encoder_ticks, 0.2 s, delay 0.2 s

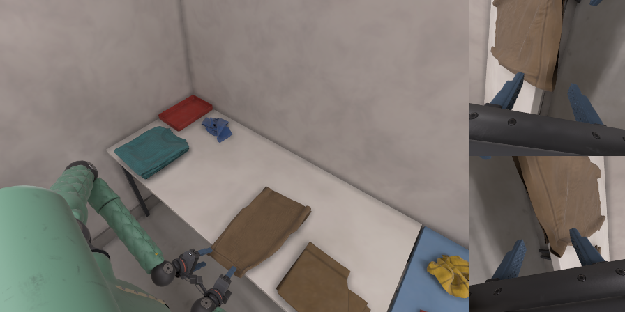R joints 32 29 -102 123 -31 -88 7, 419 57 26, 81 17 -56, 57 1 82, 70. L joints 34 58 -107 131 -40 -71 18, 410 187 25, 82 -18 -55, -56 0 -83, 70. Torso joints 862. Base. Camera 169 -190 1124, 51 45 -73, 66 -75 0
2407,2378,892,3444,1696,1046,2126,70,2434,2705,835,3539,1595,1237,2256,70,862,0,0,2048

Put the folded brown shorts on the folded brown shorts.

2409,2376,884,3397,1622,1076,2152,70,2419,2688,845,3492,1518,1236,2286,70,862,0,0,2048
